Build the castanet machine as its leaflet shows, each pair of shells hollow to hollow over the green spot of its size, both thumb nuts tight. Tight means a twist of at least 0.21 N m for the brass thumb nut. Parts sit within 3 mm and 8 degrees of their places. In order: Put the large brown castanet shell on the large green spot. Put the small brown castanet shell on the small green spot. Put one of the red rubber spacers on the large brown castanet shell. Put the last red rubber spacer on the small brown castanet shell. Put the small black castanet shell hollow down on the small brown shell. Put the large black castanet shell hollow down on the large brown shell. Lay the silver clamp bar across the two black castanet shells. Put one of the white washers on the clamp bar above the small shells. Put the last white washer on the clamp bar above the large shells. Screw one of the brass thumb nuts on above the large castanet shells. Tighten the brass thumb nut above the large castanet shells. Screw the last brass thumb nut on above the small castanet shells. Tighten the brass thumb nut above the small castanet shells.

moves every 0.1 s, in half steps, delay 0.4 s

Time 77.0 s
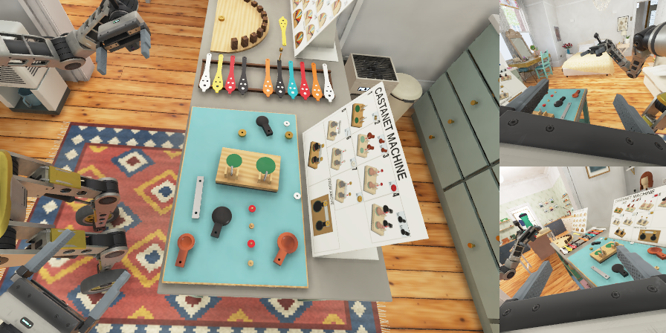C562 R449618272551507586584514448110e372667231 L436613379520507402408536484110e367652430

hold
R500494500 L500494500
R500482500e500482500 L500480500e500482500
R500464500e500464500 L500464500e500464500
R500452500e502454498 L500452500e502454500
R500450500e504454496 L500452500e502454500
R500452500e502456498 L500452500e502454500
R500458500e498458502 L500458500e500458500
R500470500e492462507 L500470500e494464498
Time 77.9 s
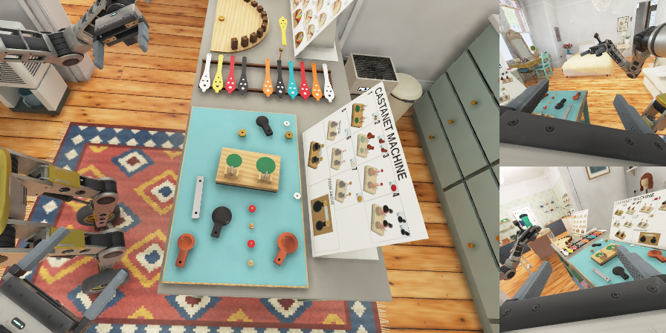C562 R449612272551507586584514448110e372663230 L436607379520507402408536484110e367648430

R500486500 L500488500
L500498500
R500502500
hold
hold
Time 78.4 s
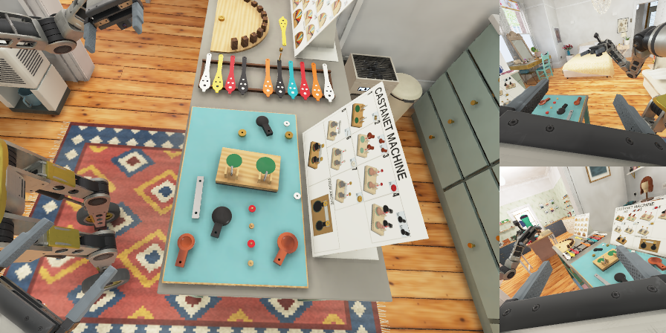C562 R449601272551507586584514448110e372651230 L436596379520507402408536484110e367636430

B501500500
B508500497
B520500493
B535500487
B548499483
B556499480
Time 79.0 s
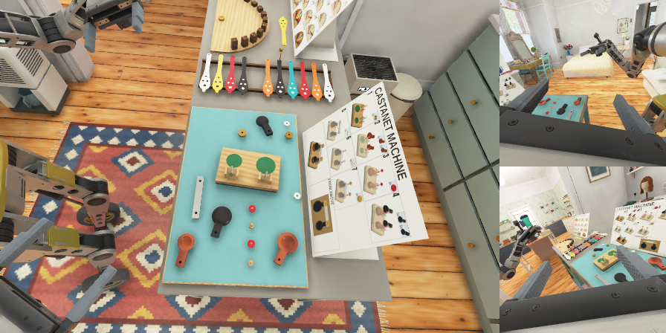C562 R449601272551507586584514448110e372651231 L436597379520507402408536484110e367636430

B560499479
B560499479
B556499480
B547499483
B535499487
